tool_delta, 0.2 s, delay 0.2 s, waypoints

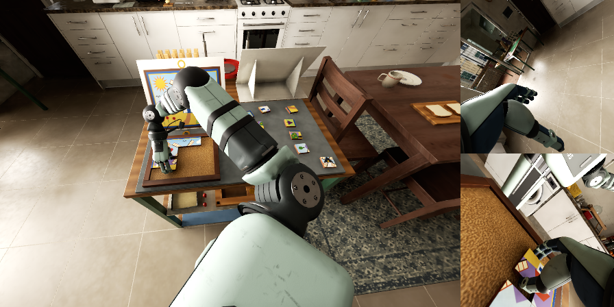R -244 539 321, 0 100 -2, 9 -2 -100, 46, tips 14 9 105, 20 68 105, 5 67 105, -9 36 47. L -546 315 -137, 0 100 0, 88 0 -47, 81, tips 13 10 103, 18 -89 104, 3 -89 105, -11 -90 102. Base. Head -53 55. Camera 576, 0 82 57, 100 0 0

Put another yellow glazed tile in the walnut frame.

R501495496518500500503t500498500i500502500m500502500r500500501 L500500500 B500500501 E501500
